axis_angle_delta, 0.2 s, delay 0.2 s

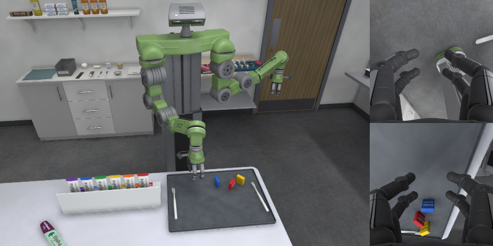R 505 -86 104, 3 -2 -100, -100 1 -3, 50, tips 19 -33 146, 18 33 147, -18 33 146, -18 -33 147. L -15 649 187, 0 0 -100, 86 -51 0, 40, tips 18 28 147, 18 -28 147, -18 -28 146, -18 28 147. Base. Camera 1390 -365 1005, -81 21 -55, 26 97 -1

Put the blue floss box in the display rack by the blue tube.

right position: 1.7 9.1 -1.0; rotation: 0.36 0.88 -0.32 2.1; gripper: 5.1; thumb: 0.0 0.0 0.0; index: 0.0 0.0 0.0; middle: 0.0 0.0 0.0; ring: 0.0 -0.1 0.0
left position: 0.0 0.0 0.0; rotation: -0.32 -0.93 0.17 0.1; gripper: 4.0; thumb: 0.0 0.0 0.0; index: 0.0 0.0 0.0; middle: 0.0 0.0 0.0; ring: 0.0 0.0 0.0
base: 0.0 0.0 0.0
